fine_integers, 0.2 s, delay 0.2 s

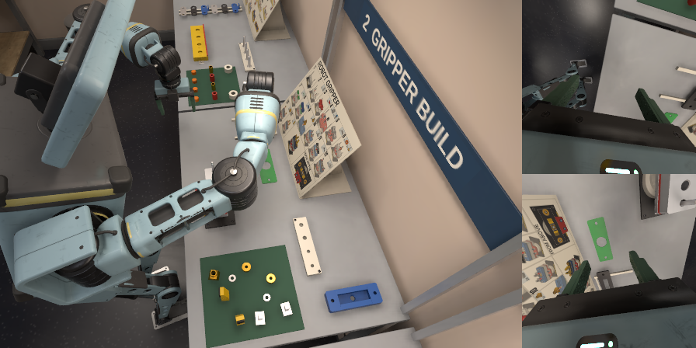R 556 27 184, 1 0 -100, -97 24 -1, 70. L 357 304 129, 1 0 -100, 97 -25 1, 102. Base. Camera 252 -602 971, 26 51 -82, 91 -41 3
55560,2713,18398,-19295,24729,-109,7008,35725,30353,12923,24781,19232,63,10173,0,0,0

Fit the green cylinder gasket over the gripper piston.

55637,2728,18315,-19311,24751,-92,7008,35795,30396,12890,24792,19239,28,10173,3699,463,2
